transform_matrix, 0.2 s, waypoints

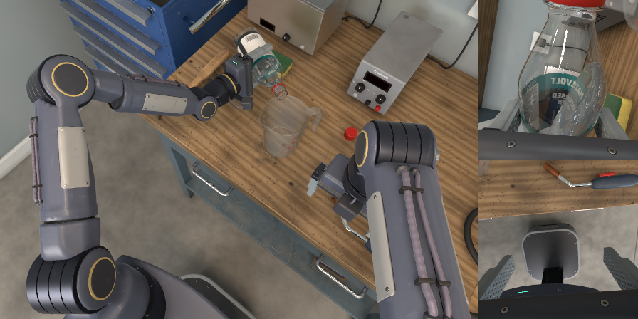R 435 -93 1102, 0 0 -100, 0 -100 0, 110. L 720 265 968, 98 -19 -6, -9 -15 -98, 72. Camera 186 -63 1683, 33 26 -90, 62 -78 0
right matrix: 1.000 0.000 -0.002 0.435 0.000 -1.000 -0.001 -0.093 -0.002 0.001 -1.000 1.102; gripper: 0.110
left matrix: -0.182 -0.092 0.979 0.720 -0.969 -0.150 -0.194 0.265 0.165 -0.984 -0.062 0.968; gripper: 0.072

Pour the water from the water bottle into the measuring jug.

right matrix: 1.000 0.000 -0.001 0.435 0.000 -1.000 0.000 -0.093 -0.001 0.000 -1.000 1.102
left matrix: -0.187 -0.053 0.981 0.720 -0.977 -0.093 -0.191 0.266 0.102 -0.994 -0.035 0.974; gripper: 0.062
